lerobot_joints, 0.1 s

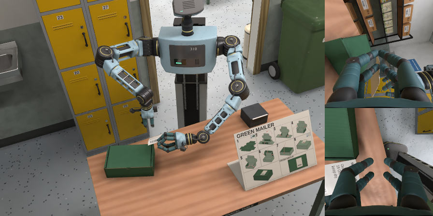R joints 111 47 -126 113 -77 71 47, 404 -198 971, -14 -2 -99, -97 -18 14, 22, tips 19 -19 131, 19 19 131, -19 18 131, -19 -19 131. L joints 69 14 -108 58 30 39 -150, 560 -118 978, 19 -98 -6, -23 -11 97, 0, tips 19 5 130, 19 -8 131, -19 -5 131, -19 8 131. Torso joints 764. Base. Camera 1696 138 2223, -74 -15 -65, -12 99 -8
{"right_j1.pos": 111.4, "right_j2.pos": 46.6, "right_j3.pos": -126.2, "right_j4.pos": 112.6, "right_j5.pos": -77.3, "right_j6.pos": 71.3, "right_j7.pos": 47.4, "right_grip.pos": 19, "right_thumb_x.pos": 18.7, "right_thumb_y.pos": -19.0, "right_thumb_z.pos": 130.9, "right_index_x.pos": 18.6, "right_index_y.pos": 18.7, "right_index_z.pos": 130.8, "right_middle_x.pos": -18.6, "right_middle_y.pos": 18.4, "right_middle_z.pos": 130.7, "right_ring_x.pos": -18.6, "right_ring_y.pos": -19.4, "right_ring_z.pos": 131.2, "left_j1.pos": 69.1, "left_j2.pos": 14.1, "left_j3.pos": -107.9, "left_j4.pos": 57.8, "left_j5.pos": 30.3, "left_j6.pos": 39.0, "left_j7.pos": -150.0, "left_grip.pos": 0, "left_thumb_x.pos": 18.5, "left_thumb_y.pos": 5.4, "left_thumb_z.pos": 130.4, "left_index_x.pos": 18.6, "left_index_y.pos": -7.6, "left_index_z.pos": 130.6, "left_middle_x.pos": -18.6, "left_middle_y.pos": -4.8, "left_middle_z.pos": 130.8, "left_ring_x.pos": -18.6, "left_ring_y.pos": 8.3, "left_ring_z.pos": 130.6, "t1.pos": 763.8, "forward.pos": 0.0, "left.pos": 0.0, "turn_left.pos": 0.0}

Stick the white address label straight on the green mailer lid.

{"right_j1.pos": 111.4, "right_j2.pos": 46.6, "right_j3.pos": -126.2, "right_j4.pos": 112.7, "right_j5.pos": -77.3, "right_j6.pos": 71.3, "right_j7.pos": 47.5, "right_grip.pos": 19, "right_thumb_x.pos": 18.7, "right_thumb_y.pos": -19.3, "right_thumb_z.pos": 130.7, "right_index_x.pos": 18.6, "right_index_y.pos": 19.1, "right_index_z.pos": 130.9, "right_middle_x.pos": -18.6, "right_middle_y.pos": 19.2, "right_middle_z.pos": 130.6, "right_ring_x.pos": -18.6, "right_ring_y.pos": -19.6, "right_ring_z.pos": 130.7, "left_j1.pos": 69.1, "left_j2.pos": 14.2, "left_j3.pos": -107.9, "left_j4.pos": 57.9, "left_j5.pos": 30.3, "left_j6.pos": 38.9, "left_j7.pos": -150.1, "left_grip.pos": 0, "left_thumb_x.pos": 18.5, "left_thumb_y.pos": 2.5, "left_thumb_z.pos": 129.4, "left_index_x.pos": 18.6, "left_index_y.pos": -4.5, "left_index_z.pos": 128.5, "left_middle_x.pos": -18.6, "left_middle_y.pos": -0.1, "left_middle_z.pos": 128.8, "left_ring_x.pos": -18.6, "left_ring_y.pos": 3.7, "left_ring_z.pos": 129.2, "t1.pos": 763.8, "forward.pos": 4.6, "left.pos": -6.1, "turn_left.pos": -0.4}
